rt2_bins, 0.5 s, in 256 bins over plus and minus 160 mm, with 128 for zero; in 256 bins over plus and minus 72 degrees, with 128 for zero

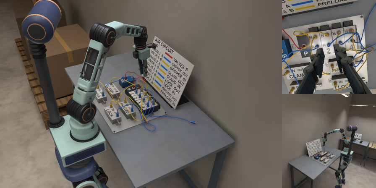R 506 246 241, 11 1 -99, 8 -100 0, 26. Base. Camera -199 -984 1161, 39 69 -61, 88 -48 1

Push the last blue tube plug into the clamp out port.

0 191 74 132 126 149 195 204 128 128 128
